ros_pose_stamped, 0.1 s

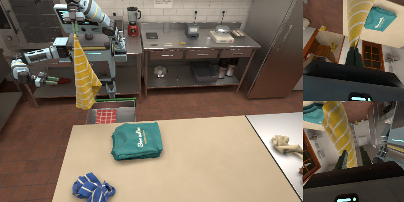R 431 -217 1193, -2 98 -21, -100 -2 0, 37. L 462 11 1547, 58 1 -82, 0 100 1, 3. Base. Camera 1604 325 2004, -74 10 -67, 11 99 3
right_pose: {position: {x: 0.4313, y: -0.2167, z: 1.1934}, orientation: {x: -0.555, y: 0.546, z: 0.447, w: 0.440}}
right_gripper: {position: 0.0367}
left_pose: {position: {x: 0.4625, y: 0.0112, z: 1.5469}, orientation: {x: 0.001, y: 0.953, z: 0.004, w: 0.303}}
left_gripper: {position: 0.0028}
base: {forward: 0.0000, left: 0.0000, turn_left: 0.000}

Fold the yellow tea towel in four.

right_pose: {position: {x: 0.4314, y: -0.2148, z: 1.1937}, orientation: {x: -0.555, y: 0.547, z: 0.447, w: 0.440}}
left_pose: {position: {x: 0.4626, y: 0.0138, z: 1.5470}, orientation: {x: 0.000, y: 0.953, z: 0.003, w: 0.303}}
left_gripper: {position: 0.0040}
base: {forward: -0.0009, left: 0.0077, turn_left: 0.000}
